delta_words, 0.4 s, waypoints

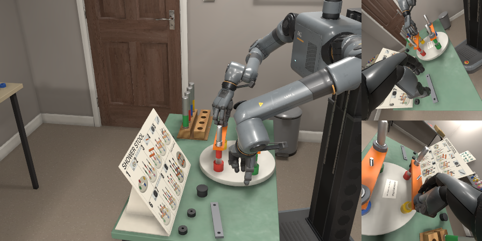R 168 752 1438, 0 100 -1, -63 0 -78, 29, tips 16 25 123, 26 70 124, 6 72 124, -13 42 57. L 176 684 951, 0 100 0, 15 0 -99, 49, tips 17 -14 123, 27 -79 125, 6 -79 125, -13 -40 67. Base. Camera 916, -1 46 89, 100 3 0

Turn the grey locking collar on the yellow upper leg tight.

R left 2 down 2 near 2 cw 17 close 15t505527491i499487496m500485495r500501500 L left 1 down 1 near 1 open 1t500500500i500500500m500500500r500500500 B500500500
